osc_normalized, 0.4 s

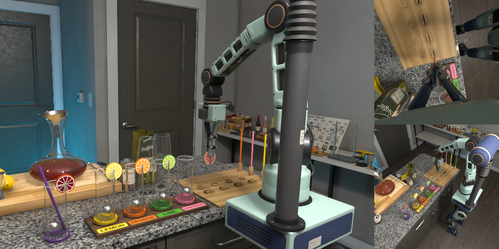R 396 -15 1106, 1 0 -100, -100 1 -1, 4. Base. Camera -521 728 1397, 81 -56 -16, -57 -82 2

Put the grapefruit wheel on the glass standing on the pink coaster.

[-0.050, 0.404, 0.350, 0.000, 0.000, 0.000, 0.96, 0.000, 0.000, 0.000]
